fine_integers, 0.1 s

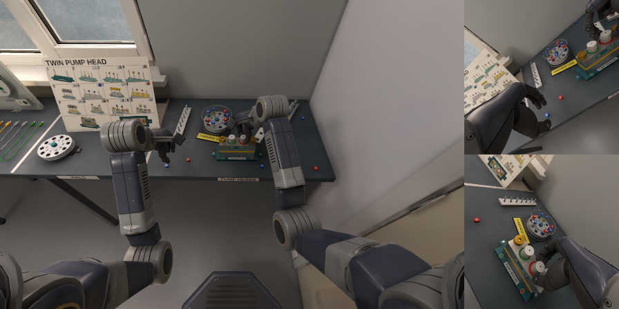R 602 -43 110, -1 -1 -100, 91 41 -1, 25, tips 15 26 125, 24 67 126, 6 66 125, -10 41 58, -22 41 52. L 499 211 133, -1 0 -100, -100 0 1, 29, tips 15 -25 124, 24 -69 125, 6 -69 126, -10 -40 66, -22 -39 60. Base. Head 0 52. Camera 109 0 636, 61 0 -79, 0 -100 0
60156,-4307,10986,-17051,-26363,190,2526,1478,2619,12452,2378,6687,12562,580,6603,12520,-1007,4113,5802,-2194,4083,5237,49905,21071,13315,22134,-22244,-101,2947,1513,-2454,12441,2368,-6902,12516,639,-6900,12564,-985,-4010,6612,-2160,-3933,5958,0,0,0,10,9066

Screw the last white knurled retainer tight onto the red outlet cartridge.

60187,-4367,11109,-10828,-29517,14,1889,1478,3120,12452,2378,6187,12562,580,6203,12521,-1007,4013,6602,-2094,3883,5937,49906,21074,13314,22136,-22244,-103,2945,1514,-2444,12439,2365,-6829,12518,635,-6821,12558,-990,-4013,6624,-2143,-3936,5966,-3,4,2,16,9066
